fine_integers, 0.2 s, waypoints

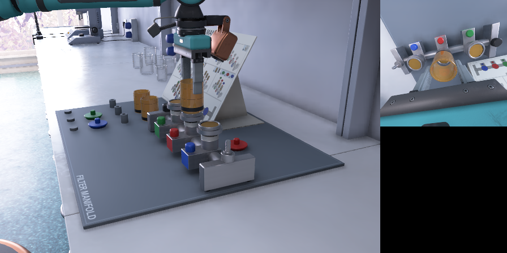R 724 -242 182, 0 0 -100, -2 100 0, 56. Base. Camera 410 -1029 391, 34 87 -35, 93 -37 -2
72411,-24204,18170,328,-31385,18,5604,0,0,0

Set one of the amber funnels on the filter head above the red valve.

72419,-24089,17972,374,-31482,-72,4782,-52,59,7
